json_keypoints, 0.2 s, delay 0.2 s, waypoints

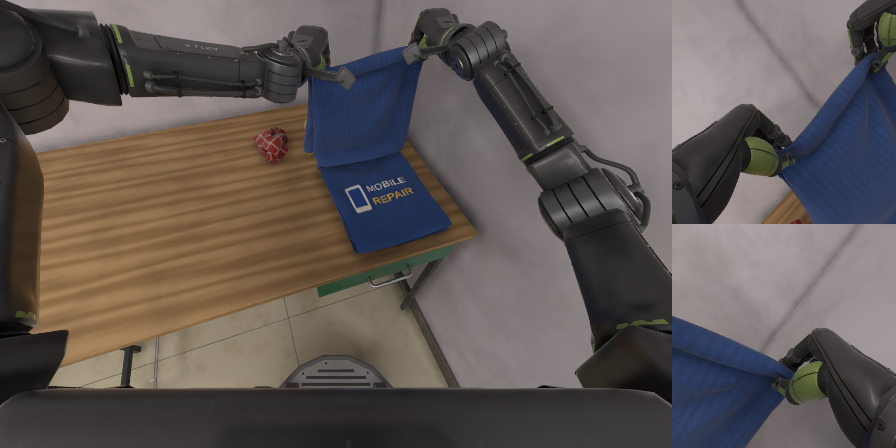R 780 -189 1114, 65 11 -75, 74 12 66, 4, tips 16 34 125, 21 54 127, 4 53 127, -12 48 122, -28 49 109. L 716 23 1105, 63 -14 -76, -74 18 -65, 2, tips 15 -36 126, 21 -53 127, 1 -52 126, -13 -48 122, -28 -49 109. Base. Head 0 55. Camera 104 -6 1382, 57 0 -82, 0 -100 0
{"right": {"points": [701.7, -202.5, 1204.1, 770.5, -190.6, 1105.8, 788.5, -187.6, 1121.7], "thumb": [15.9, 34.4, 124.6], "index": [21.4, 54.4, 126.8], "middle": [4.4, 52.8, 126.8], "ring": [-12.4, 47.7, 121.8], "little": [-27.6, 49.2, 109.5]}, "left": {"points": [639.7, 40.0, 1196.3, 707.7, 24.9, 1098.0, 723.7, 21.0, 1112.1], "thumb": [15.2, -35.7, 125.7], "index": [21.5, -53.2, 126.5], "middle": [1.2, -51.6, 126.1], "ring": [-13.2, -48.5, 122.0], "little": [-28.0, -48.9, 109.4]}, "base": [0.0, 0.0, 0.000], "head": [0.000, 0.959]}

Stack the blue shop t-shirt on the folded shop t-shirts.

{"right": {"points": [675.4, -211.8, 1183.9, 744.9, -199.4, 1086.4, 759.9, -196.9, 1099.4], "thumb": [20.8, 77.2, 101.4], "index": [18.4, 25.5, 112.9], "middle": [5.1, 38.9, 119.2], "ring": [-11.2, 42.1, 119.0], "little": [-27.5, 49.1, 109.5]}, "left": {"points": [613.6, 29.9, 1176.3, 681.5, 14.7, 1078.0, 696.4, 11.1, 1090.9], "thumb": [20.8, -82.6, 99.5], "index": [18.5, -25.9, 112.4], "middle": [4.9, -39.8, 118.6], "ring": [-12.7, -46.6, 121.2], "little": [-27.8, -49.5, 109.3]}, "base": [0.5, 1.0, -0.001], "head": [0.000, 0.968]}
